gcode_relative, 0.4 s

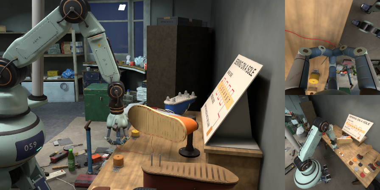R 364 194 27, -1 3 -100, -99 11 1, 0, tips 0 -7 132, 7 4 132, -5 3 133. Base. Camera 875 -725 505, -38 89 -23, 92 39 0

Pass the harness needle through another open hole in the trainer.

G91 G1 X-13.4 Y4.7 Z9.5 A-0.2 B0.1 C0.0 S0.5
